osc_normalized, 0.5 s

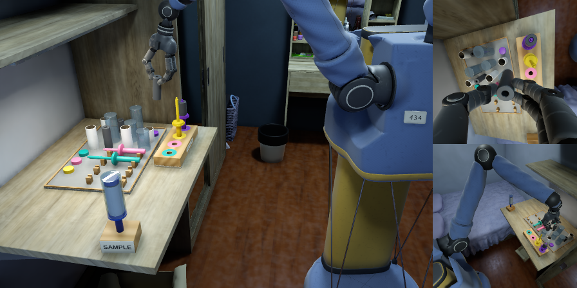R -217 -920 1177, -2 -25 -97, 42 88 -23, 24, tips 0 -24 176, 15 22 178, -15 23 178. Base. Camera 1242 -714 1658, -88 1 -48, 3 100 -2

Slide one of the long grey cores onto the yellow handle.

[0.053, 0.310, 0.104, 0.093, -0.092, -0.325, 0.87, 0.000, 0.000, 0.000, 0.000, 0.000, 0.000, 0.000, 0.000, 0.000, 0.000, 0.000, 0.000]
